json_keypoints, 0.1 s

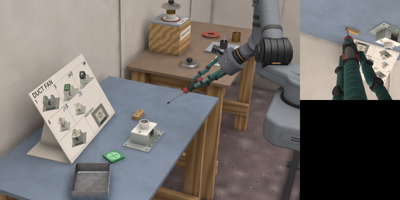R 497 -270 1008, 74 6 -67, -63 42 -66, 31. Base. Camera 2 1384 1792, 35 -82 -45, -91 -40 2
{"arm": {"points": [407.6, -276.9, 1088.6, 512.5, -280.9, 1025.1, 480.6, -259.4, 991.5]}, "base": [0.0, 0.0, 0.000]}

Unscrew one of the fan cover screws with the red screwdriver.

{"arm": {"points": [437.8, -247.5, 1120.1, 521.7, -247.2, 1033.7, 508.1, -237.0, 1022.9]}}
